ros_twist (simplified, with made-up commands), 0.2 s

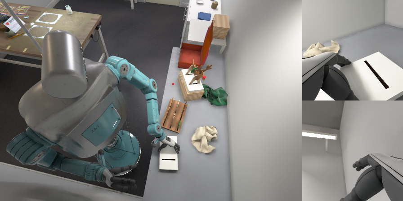R 390 -90 428, 72 69 4, 39 -45 80, 96, tips 15 -12 123, 21 106 124, 4 106 125. L 451 163 35, 23 -34 -91, -84 -54 0, 96, tips 16 18 120, 22 -113 121, 4 -111 123. Base. Camera 472 -92 1108, -28 42 -86, 82 58 1

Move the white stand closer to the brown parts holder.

right_twist: {linear: {x: 0.000, y: 0.000, z: 0.000}, angular: {x: 0.00, y: 0.00, z: 0.00}}
right_gripper: {position: 0.096}
right_thumb: {thumb_x: 0.000, thumb_y: 0.000, thumb_z: 0.000}
right_index: {index_x: 0.000, index_y: 0.000, index_z: 0.000}
right_middle: {middle_x: 0.000, middle_y: 0.000, middle_z: 0.000}
left_twist: {linear: {x: -0.001, y: 0.000, z: -0.003}, angular: {x: 0.00, y: 0.00, z: 0.00}}
left_gripper: {position: 0.096}
left_thumb: {thumb_x: 0.000, thumb_y: 0.000, thumb_z: 0.000}
left_index: {index_x: 0.000, index_y: 0.000, index_z: 0.000}
left_middle: {middle_x: 0.000, middle_y: 0.000, middle_z: 0.000}
cmd_vel: {linear: {x: 0.000, y: 0.000}, angular: {z: 0.00}}
